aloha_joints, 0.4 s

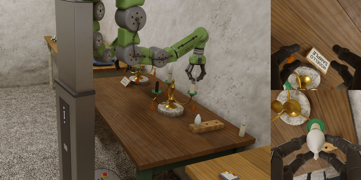R joints 3 0 69 47 114 155 142, 540 -222 253, 0 0 -100, 86 -51 0, 30, tips 18 -23 146, 18 23 146, -18 13 143, -18 -12 143. L joints 30 -2 38 78 63 -152 -24, 440 407 160, 0 0 -100, -55 83 0, 63, tips 19 40 147, 18 -39 146, -18 -40 147, -18 40 146. Torso joints 777. Base. Camera -631 -1264 722, 55 76 -34, 82 -57 5
[0.529, -0.031, 0.661, 1.359, 1.103, -2.644, -0.411, 0.50, 0.019, 0.040, 0.147, 0.018, -0.039, 0.146, -0.018, -0.040, 0.147, -0.018, 0.040, 0.146, 0.055, -0.007, 1.197, 0.825, 1.991, 2.703, 2.476, 0.24, 0.018, -0.023, 0.146, 0.018, 0.023, 0.146, -0.018, 0.013, 0.143, -0.018, -0.012, 0.143, 0.777, 0.000, 0.000, 0.000]

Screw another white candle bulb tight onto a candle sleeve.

[0.529, -0.029, 0.659, 1.358, 1.102, -2.643, -0.412, 0.51, 0.019, 0.039, 0.146, 0.018, -0.040, 0.146, -0.018, -0.040, 0.147, -0.018, 0.039, 0.147, 0.050, -0.003, 1.164, 0.870, 1.941, 2.757, 2.635, 0.12, 0.018, -0.016, 0.144, 0.018, 0.011, 0.143, -0.018, 0.012, 0.143, -0.018, -0.011, 0.143, 0.776, 0.000, 0.000, 0.000]
